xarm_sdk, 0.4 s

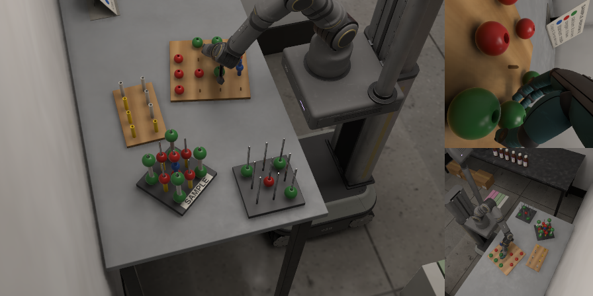R 377 -162 35, -45 -37 -82, 64 -77 0, 41, tips 13 13 105, 18 67 106, 3 67 105. Base. Camera 718 1083 1484, -15 -52 -84, -96 27 1
arm.set_servo_cartesian([376.5, -162.1, 35.2, -179.8, 35.4, 40.2])
arm.set_gripper_position(435)
arm.move_thumb(13.1, 12.8, 104.6)
arm.move_index(18.0, 66.5, 105.8)
arm.move_middle(3.2, 66.9, 105.4)
base.move(0.0, 0.0, 0.0)

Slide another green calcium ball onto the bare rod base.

arm.set_servo_cartesian([376.3, -161.6, 33.0, -179.8, 35.3, 40.2])
arm.set_gripper_position(341)
arm.move_thumb(13.2, 14.2, 104.6)
arm.move_index(18.0, 60.7, 105.8)
arm.move_middle(3.2, 57.3, 105.4)
base.move(0.0, 0.2, 0.0)
